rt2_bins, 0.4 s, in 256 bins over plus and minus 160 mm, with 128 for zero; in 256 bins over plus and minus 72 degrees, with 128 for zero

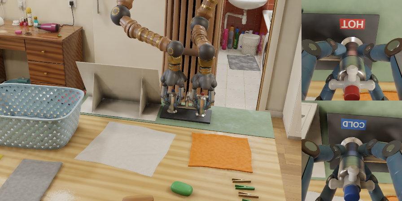R 536 57 71, 0 0 -100, 57 82 0, 36, tips 0 -28 178, 28 0 179, 0 27 179, -27 1 179. L 519 206 70, 0 0 -100, -79 61 0, 35, tips 0 28 178, 27 0 178, 0 -27 178, -27 0 178. Base. Camera 2168 461 899, -85 -27 -44, -32 95 2

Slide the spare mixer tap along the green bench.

0 128 132 128 128 128 127 236 128 140 119 112 128 113 128 112 114 143 127 114 128 132 128 128 128 129 230 128 125 125 124 128 124 128 133 124 132 128 124 128 128 128
